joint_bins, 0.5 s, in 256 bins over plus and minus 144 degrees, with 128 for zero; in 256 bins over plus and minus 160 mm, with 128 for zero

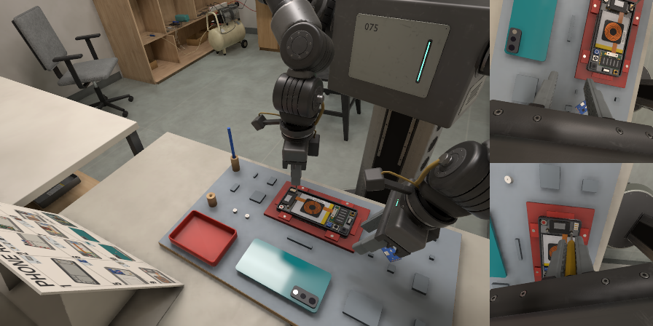R joints 126 -7 -128 99 -43 29 -109, 481 0 89, 0 0 -100, -82 -57 0, 14. L joints 103 47 -98 112 -60 12 -94, 526 197 102, 13 -45 -88, -96 -27 0, 42. Torso joints 628. Camera 849 308 552, -45 -61 -65, -74 66 -10

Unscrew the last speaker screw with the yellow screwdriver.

129 130 132 128 124 130 115 0 128 128 128 128 128 128 128 111 128
